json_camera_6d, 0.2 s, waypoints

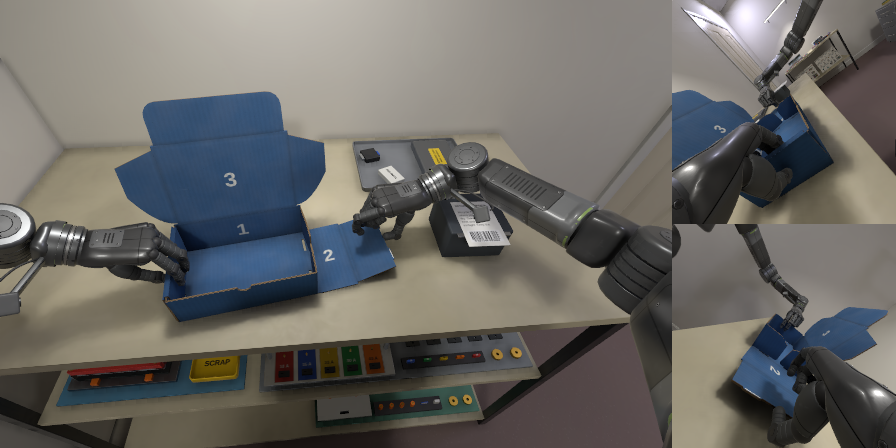R 68 27 650, -45 69 57, -86 -16 -49, 30, tips 16 16 107, 16 77 108, 6 44 74, -10 40 66, -21 39 60. L -279 92 567, 35 55 76, -90 41 11, 3, tips 13 -40 122, 26 -57 125, 5 -58 125, -11 -46 60, -21 -42 51. Base. Head -13 42. Camera 526, 2 -68 -73
{"right": {"position": [0.068, 0.027, 0.650], "rotation": [0.246, 0.708, -0.662, -0.859, -0.156, -0.487], "gripper": 0.030, "thumb": [0.016, 0.016, 0.107], "index": [0.016, 0.077, 0.108], "middle": [0.006, 0.044, 0.074], "ring": [-0.010, 0.040, 0.066], "little": [-0.021, 0.039, 0.060]}, "left": {"position": [-0.279, 0.092, 0.567], "rotation": [0.251, 0.725, -0.642, -0.904, 0.412, 0.112], "gripper": 0.003, "thumb": [0.013, -0.040, 0.122], "index": [0.026, -0.057, 0.125], "middle": [0.005, -0.058, 0.125], "ring": [-0.011, -0.046, 0.060], "little": [-0.021, -0.042, 0.051]}, "base": [0.000, 0.000, 0.000], "head": [-0.221, 0.727]}

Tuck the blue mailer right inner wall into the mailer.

{"right": {"position": [0.054, 0.004, 0.621], "rotation": [0.250, 0.708, -0.660, -0.813, -0.216, -0.540], "gripper": 0.026, "thumb": [0.015, 0.018, 0.106], "index": [0.016, 0.078, 0.108], "middle": [0.007, 0.044, 0.074], "ring": [-0.010, 0.039, 0.066], "little": [-0.021, 0.039, 0.060]}, "left": {"position": [-0.277, 0.104, 0.574], "rotation": [0.243, 0.704, -0.668, -0.904, 0.414, 0.108], "gripper": 0.000, "thumb": [0.020, -0.074, 0.103], "index": [0.020, -0.038, 0.115], "middle": [0.005, -0.040, 0.114], "ring": [-0.011, -0.045, 0.059], "little": [-0.021, -0.042, 0.051]}, "base": [0.000, 0.000, 0.000], "head": [-0.221, 0.727]}
